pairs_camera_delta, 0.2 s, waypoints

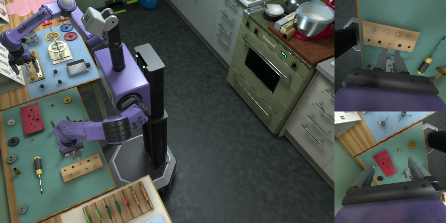R -748 -219 1485, -1 61 79, 98 -15 13, 94. L -442 213 1349, -1 64 77, -90 34 -29, 22. Base. Camera 1309, 1 -61 -79

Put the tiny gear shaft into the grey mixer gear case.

R: position x=+0 y=+0 z=+0 | L: position x=+1 y=+15 z=+23 rotation rx=-1.4 ry=-0.2 rz=+0.2 | base forward=+0 left=+0 turn_left=+0.0
